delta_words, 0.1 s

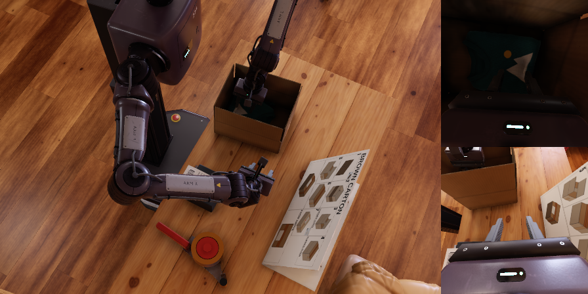R 136 1433 582, 30 71 64, 91 0 -42, 50. L 93 1553 885, -17 98 -7, -93 -14 35, 45. Base. Camera 1624, 0 91 42, 100 0 0

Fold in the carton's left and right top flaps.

R right 0 L up 9 tipaway 1 B500500500
